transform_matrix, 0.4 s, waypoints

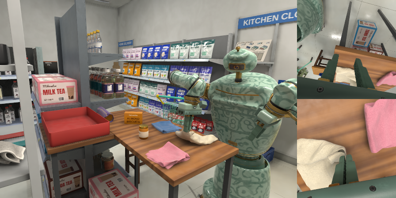R 612 16 78, 13 -1 -99, 99 -2 13, 2. L 474 245 96, 1 -42 -91, 100 0 1, 34. Base. Camera 1204 545 374, -57 -80 -20, -82 58 2
right matrix: 0.024 0.991 0.132 0.612 1.000 -0.023 -0.007 0.016 -0.004 0.132 -0.991 0.078; gripper: 0.002
left matrix: 0.001 1.000 0.007 0.474 0.905 0.002 -0.425 0.245 -0.425 0.007 -0.905 0.096; gripper: 0.034
base: 0.000 0.000 0.000

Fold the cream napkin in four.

right matrix: 0.024 0.990 0.138 0.658 1.000 -0.023 -0.006 0.017 -0.003 0.138 -0.990 0.072; gripper: 0.004
left matrix: 0.005 1.000 0.011 0.489 0.940 -0.001 -0.340 0.247 -0.340 0.012 -0.940 0.101; gripper: 0.031
